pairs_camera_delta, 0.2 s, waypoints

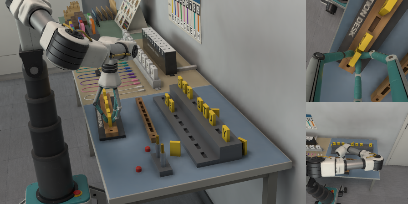R -164 68 1693, -2 91 42, 98 -6 18, 7, tips 0 -13 199, 5 7 197, -5 7 197. Base. Camera 813, -6 -91 -42

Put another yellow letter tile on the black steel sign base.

position x=+0 y=+0 z=+0 grip=+1 thumb thumb_x=+0 thumb_y=-1 thumb_z=+0 index index_x=+1 index_y=+1 index_z=+0 middle middle_x=-1 middle_y=+1 middle_z=+0 | base forward=+0 left=+0 turn_left=+0.0
